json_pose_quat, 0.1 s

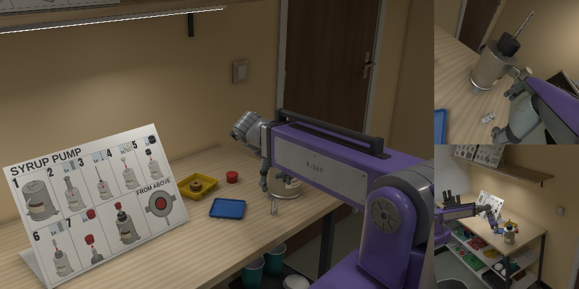R 528 -229 106, 0 0 -100, -17 -98 0, 65, tips 15 8 122, 24 87 123, 6 88 123, -9 31 78, -18 32 70. Base. Camera -157 642 697, 67 -63 -39, -69 -73 -1
{"arm": {"position": [0.528, -0.229, 0.106], "rotation": [0.000, -0.996, 0.087, 0.000], "gripper": 0.065, "thumb": [0.015, 0.008, 0.122], "index": [0.024, 0.087, 0.123], "middle": [0.006, 0.088, 0.123], "ring": [-0.009, 0.031, 0.078], "little": [-0.018, 0.032, 0.070]}, "base": [0.000, 0.000, 0.000]}

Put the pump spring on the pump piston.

{"arm": {"position": [0.528, -0.230, 0.102], "gripper": 0.066, "thumb": [0.015, 0.007, 0.122], "ring": [-0.009, 0.032, 0.077], "little": [-0.017, 0.032, 0.070]}}
